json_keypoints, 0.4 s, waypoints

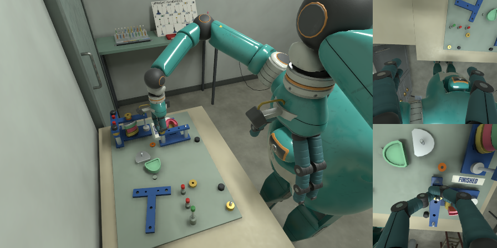R 484 -322 108, 1 1 -100, 16 -99 0, 0, tips 0 -7 140, 12 -4 138, -12 22 148. L 343 147 405, 0 0 -100, 0 -100 0, 126, tips 0 75 145, 12 -74 147, -12 -74 147. Base. Camera 564 336 707, -21 -72 -66, -95 30 -2
{"right": {"points": [482.6, -322.7, 227.6, 482.4, -312.1, 107.7, 485.6, -331.8, 107.6], "thumb": [0.0, -7.2, 139.8], "index": [11.5, -3.9, 138.1], "middle": [-11.5, 22.0, 147.8]}, "left": {"points": [342.5, 147.2, 525.3, 342.7, 73.8, 405.5, 342.4, 219.9, 405.1], "thumb": [0.0, 75.1, 145.4], "index": [11.5, -74.0, 146.6], "middle": [-11.5, -74.0, 146.6]}, "base": [0.0, 0.0, 0.000]}

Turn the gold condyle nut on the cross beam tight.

{"right": {"points": [480.4, -325.8, 222.1, 479.1, -315.2, 102.2, 482.0, -335.4, 102.1], "thumb": [0.0, 9.3, 130.4], "index": [11.5, -10.6, 134.4], "middle": [-11.5, -0.6, 139.2]}, "left": {"points": [342.2, 146.1, 525.9, 342.4, 72.8, 406.1, 342.2, 218.9, 405.8]}, "base": [-0.2, 0.0, 0.000]}
